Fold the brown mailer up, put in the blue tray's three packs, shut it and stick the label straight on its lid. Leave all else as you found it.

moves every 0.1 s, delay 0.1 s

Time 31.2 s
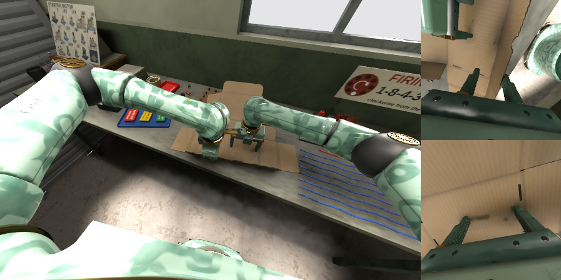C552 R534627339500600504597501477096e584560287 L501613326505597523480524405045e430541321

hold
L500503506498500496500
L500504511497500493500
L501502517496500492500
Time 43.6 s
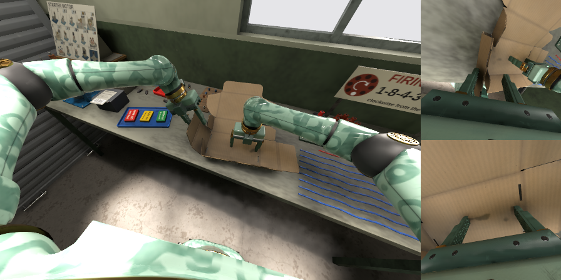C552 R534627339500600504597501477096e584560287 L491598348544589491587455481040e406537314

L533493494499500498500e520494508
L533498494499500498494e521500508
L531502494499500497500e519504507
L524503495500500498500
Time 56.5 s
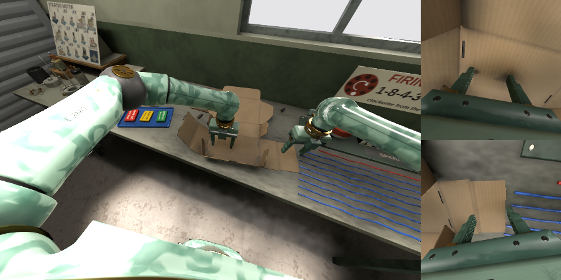C552 R581621329491600502598509485066e617557264 L511627344498600496598501480070e451544321

R503520501499506500500
R501520500
R500514501
hold
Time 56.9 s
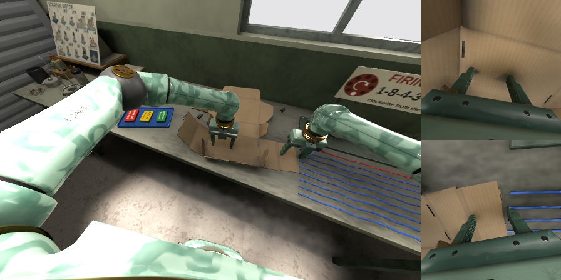C552 R582627329492600502597509479066e616561264 L511628345499600496598501480070e451544321

hold
R496503501500500500497
R494501501500500501496
R493500501
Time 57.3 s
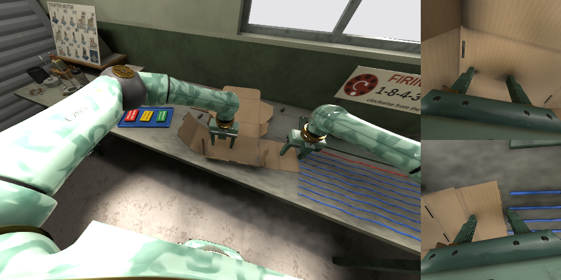C552 R581627329492600502597508479062e616560264 L511627344498600496598501480070e451544321

R495500501500499501497
hold
R497500502500500501500
R496497502
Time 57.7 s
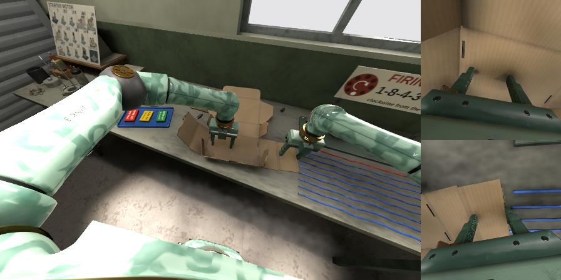C552 R581627329492600502598508479061e616561265 L511627344498600496598501480070e451544321

R496493502
R495489502
R494487502
R492486503500500502500
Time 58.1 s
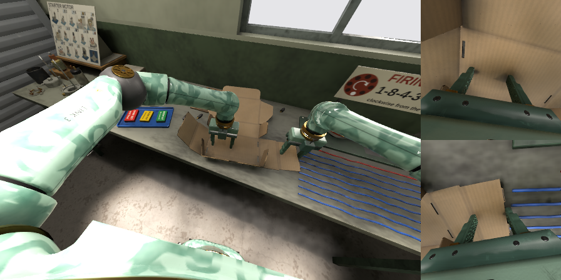C552 R580623329493600502598507479061e616559265 L510627344498600496598501480070e450544321

R490485503501500504500
R488484503501500505500
R488485504501499506500
R487487504501499506500
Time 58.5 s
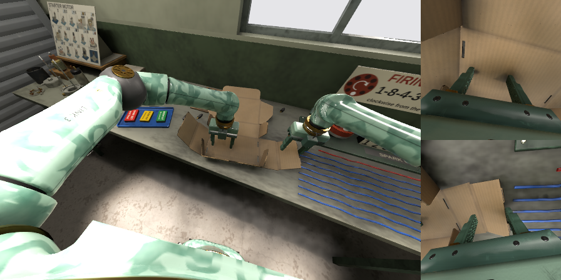C552 R578617330489599502597512479061e617556265 L510628344498600496598501479070e451544321

R487489504501500506500
R487490504501500507500
R489493503501499507500
R504506500502499509500
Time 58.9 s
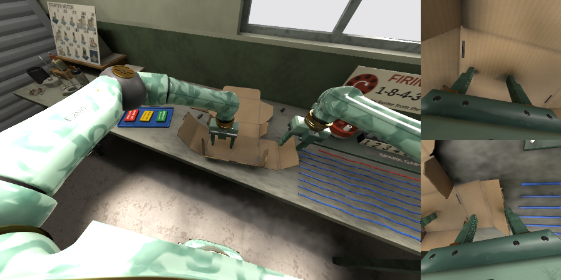C552 R574612330481598504596519480060e617555265 L511628344498600496598501479070e451544321

R519519497503500512506
R521529496503500515500
R515530498503500515500
R509520499502500509500
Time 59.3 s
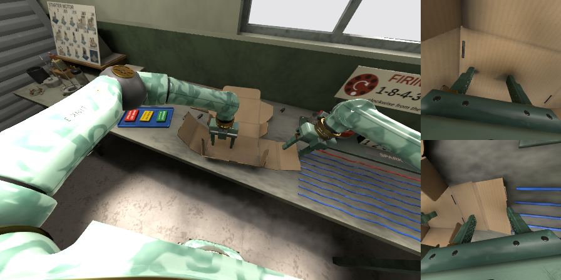C552 R581621329463593507591538481066e621562256 L511627344498600496598501479070e451544321

hold
hold
R500500501500500500500
hold
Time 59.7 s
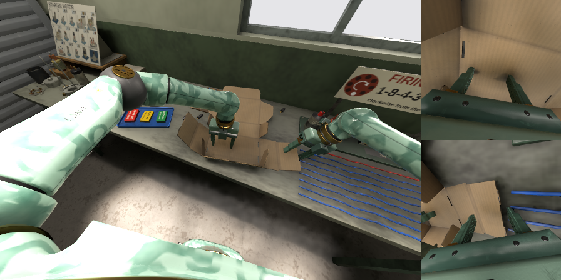C552 R582623329461592508590540481066e621563255 L511627344498600496598501480070e451544321

R500501501
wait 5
R500501502
hold
hold
R500501501
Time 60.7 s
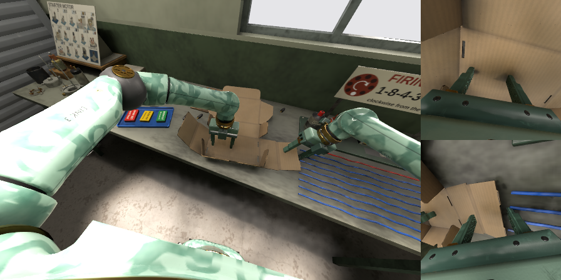C552 R582623329461591508590540481066e621563255 L511627344498600496598501480070e451544321

hold
R499501501500500501500
R494499502
R489497504500500502500
R487493505500500502500
R488491504500500502500
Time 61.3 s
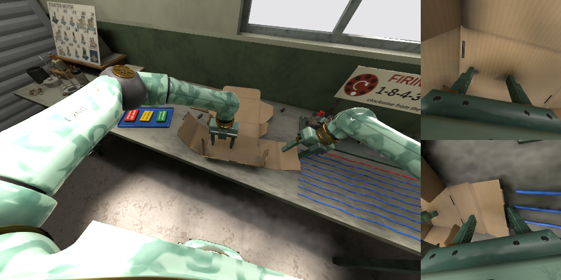C552 R578622330459591509589542481067e620563257 L511627344498600496598501480070e451544321

R486489504500500502500
R485489504
R484489505e498493506
R483489505
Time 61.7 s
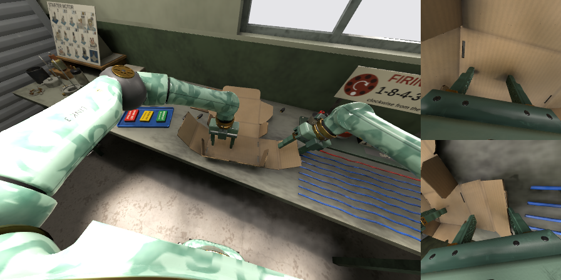C552 R573617330457590509588544481067e620561259 L511628344498600496598501480070e451544321

R483487505
R484484505
R484475505
R483469505500500500493
